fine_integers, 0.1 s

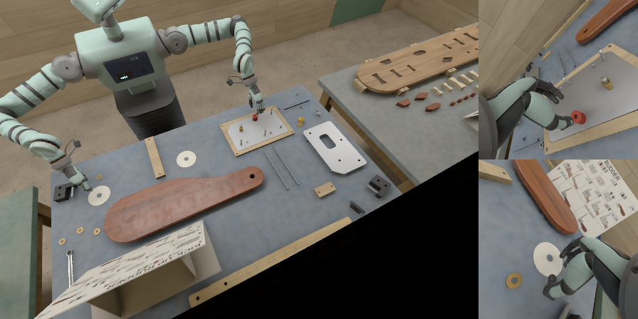R 545 -311 43, 0 0 -100, 97 25 0, 25, tips 13 14 90, 13 66 91, 5 37 63. L 508 451 90, 1 0 -100, -97 -25 -1, 36, tips 13 -15 105, 20 -63 105, 5 -64 105. Base. Camera 1146 98 845, -48 20 -85, 42 91 -3
54508,-31090,4313,19228,24813,-14,2459,1311,1385,9028,1343,6553,9143,527,3654,6251,50776,45098,9013,-24854,19180,-94,3635,1257,-1464,10463,2050,-6347,10538,522,-6372,10513,0,0,0

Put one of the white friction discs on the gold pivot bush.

55491,-30561,2870,19227,24809,-12,2464,1315,1377,9021,1347,6547,9149,525,3725,6255,50766,45089,9024,-24857,19182,-101,3656,1268,-1472,10465,2047,-6353,10535,517,-6428,10506,-2,-3,4
